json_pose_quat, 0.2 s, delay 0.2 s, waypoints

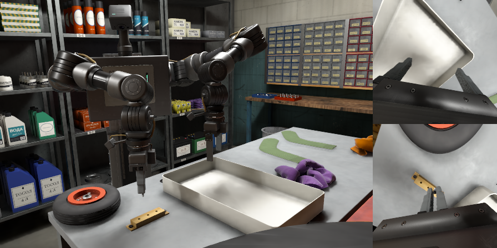R 607 -38 90, 1 0 -100, -97 23 -1, 9. L 472 249 120, 0 0 -100, -79 62 0, 110. Base. Camera 1403 -138 460, -93 28 -23, 30 95 -3
{"right": {"position": [0.607, -0.038, 0.090], "rotation": [0.001, -0.619, 0.785, -0.003], "gripper": 0.009}, "left": {"position": [0.472, 0.249, 0.120], "rotation": [0.001, 0.438, -0.899, 0.000], "gripper": 0.110}, "base": [0.000, 0.000, 0.000]}

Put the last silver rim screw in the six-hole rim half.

{"right": {"position": [0.562, -0.122, 0.094], "rotation": [0.000, -0.500, 0.866, -0.001], "gripper": 0.007}, "left": {"position": [0.472, 0.248, 0.121]}}
